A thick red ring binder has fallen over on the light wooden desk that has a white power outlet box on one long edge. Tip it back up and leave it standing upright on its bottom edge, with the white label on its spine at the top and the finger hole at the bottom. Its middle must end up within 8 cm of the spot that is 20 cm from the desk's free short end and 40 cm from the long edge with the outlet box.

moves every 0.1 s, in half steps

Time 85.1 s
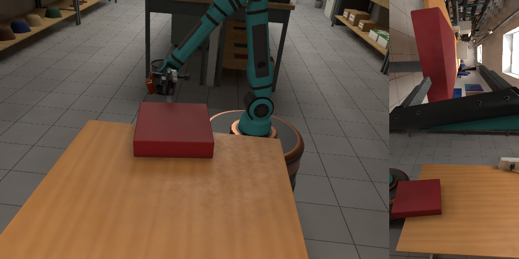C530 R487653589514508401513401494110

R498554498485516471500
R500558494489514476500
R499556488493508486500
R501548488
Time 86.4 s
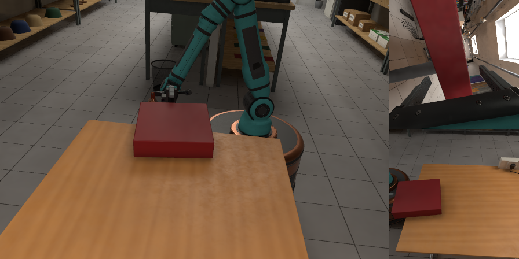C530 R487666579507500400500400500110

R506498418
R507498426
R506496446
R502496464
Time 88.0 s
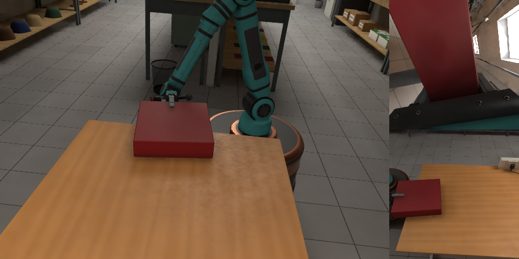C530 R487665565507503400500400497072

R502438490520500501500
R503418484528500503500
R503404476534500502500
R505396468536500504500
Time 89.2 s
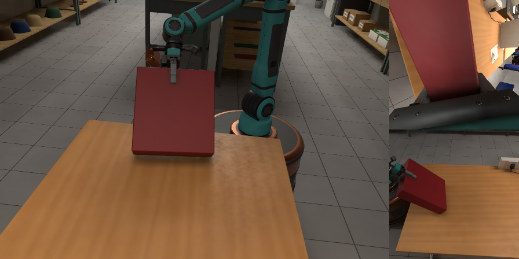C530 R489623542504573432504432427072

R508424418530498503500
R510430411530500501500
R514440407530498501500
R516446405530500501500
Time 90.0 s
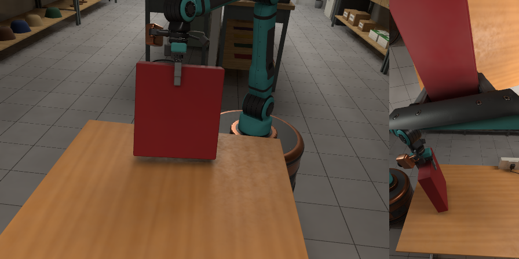C530 R493608514500598478506478403072

R519486443530498499500
R516494445528500501500
R512498451524500501500
R508498460518500499500
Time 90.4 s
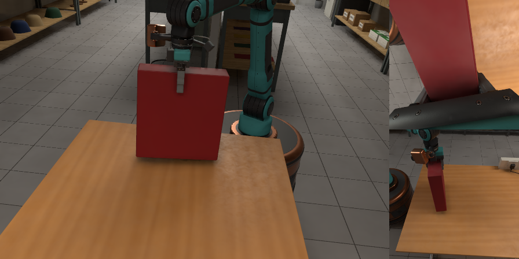C530 R496608505499600498506498400072

R505496476
hold
R502492500
R504490504
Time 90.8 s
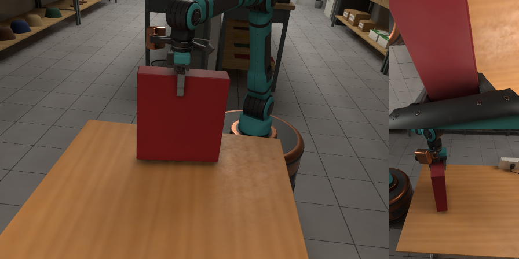C530 R496609502500600499506500400072

hold
hold
R502494502
R502498502
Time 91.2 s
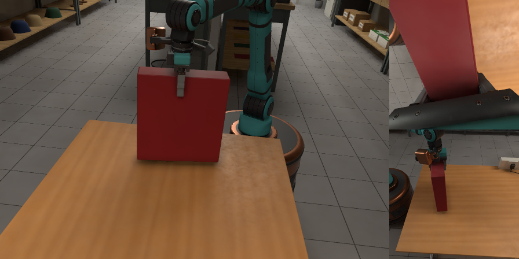C530 R496610502500600500506500400072

R502504502
R502504502
R504504504
R504502502
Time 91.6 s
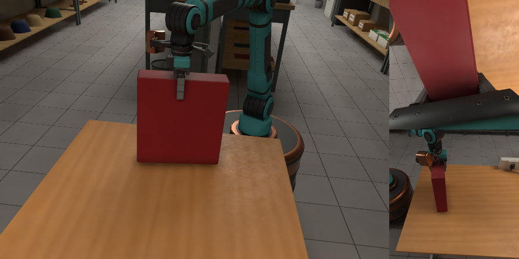C530 R496612502500600500506500400072

R502504502
R502506502500500500500
R500510502
R502486502500500502500
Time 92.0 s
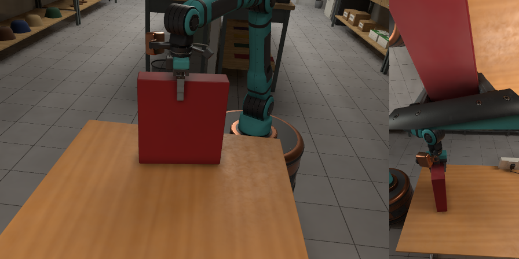C530 R496613502502600500506500400072

hold
hold
hold
hold
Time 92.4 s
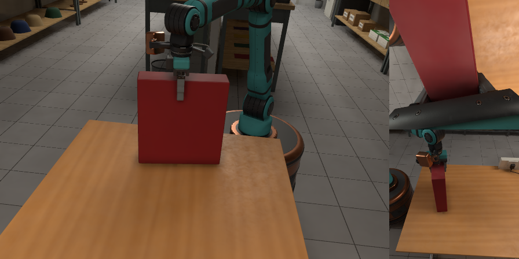C530 R496613502501600500506500400072

hold
R502498502500500502538
hold
hold
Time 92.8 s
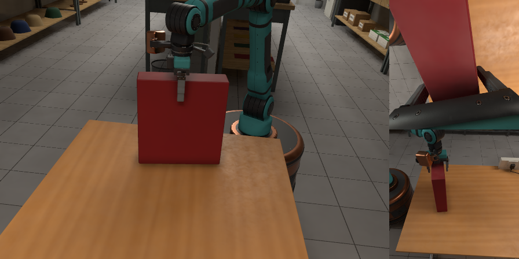C530 R496612503500600500506500400108

hold
hold
hold
R502480502
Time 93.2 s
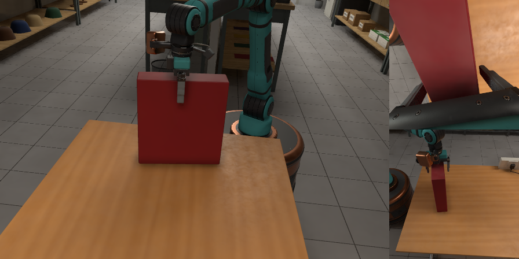C530 R496613502500600500506500400110

R502450502
R502414502
R504384502
R504368502
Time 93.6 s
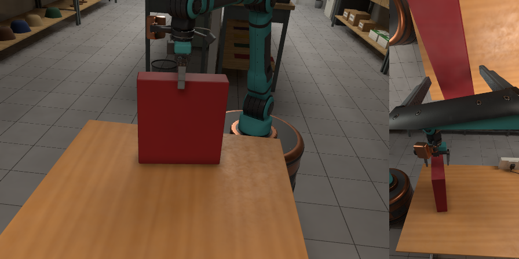C530 R496598502500600500506500400110

R504360502
R504368502
R504382504
R504414502
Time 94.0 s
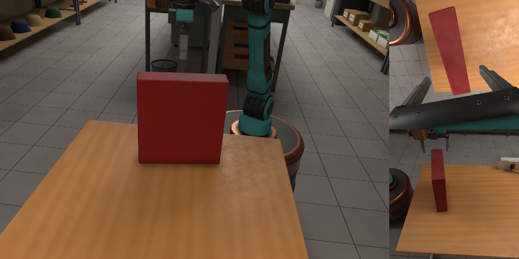C530 R496576502500600500506500400110

R502452502
hold
R502494502
hold
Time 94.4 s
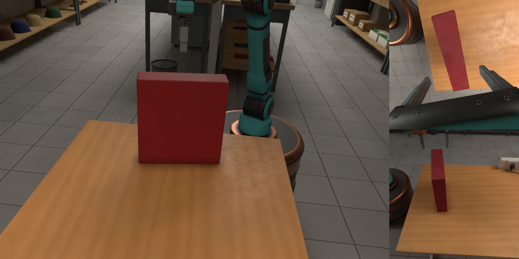C530 R496573502500600500506500400110

hold
hold
hold
hold
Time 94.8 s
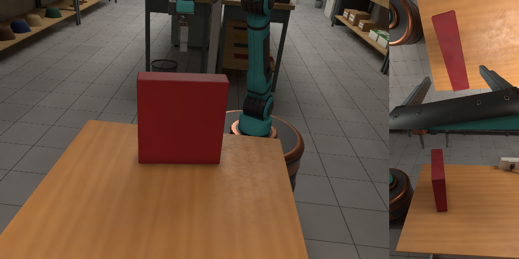C530 R496573502500600500506500400110

hold
hold
hold
hold
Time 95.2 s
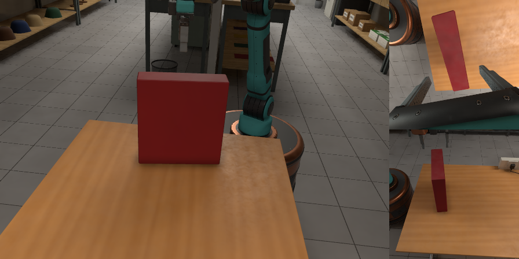C530 R496573502500600500506500400110

done
